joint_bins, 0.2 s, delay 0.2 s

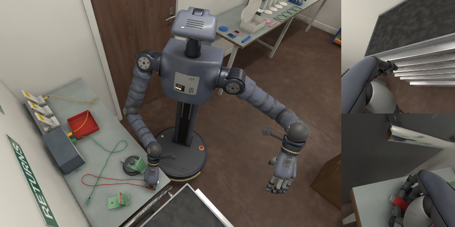R joints 23 15 -50 95 4 -69 41, 513 -29 -3, 0 0 -100, 98 20 0, 5, tips 18 32 106, 18 61 108, 7 45 63, -10 41 57, -22 41 52. L joints 1 64 31 119 68 -93 14, 432 457 322, 0 0 -100, -100 0 0, 96, tips 15 12 123, 21 -106 124, 4 -106 125, -13 -107 122, -28 -104 102. Torso joints 759. Base. Camera 839 125 1107, -59 -16 -79, -31 95 4

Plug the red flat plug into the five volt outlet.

127 124 126 126 124 127 131 0 128 128 128 128 128 128 128 128 128 128 128 128 128 128 128 128 128 128 128 128 128 128 255 128 128 128 128 128 128 128 128 128 128 128 128 128 128 128 128 128 128 128
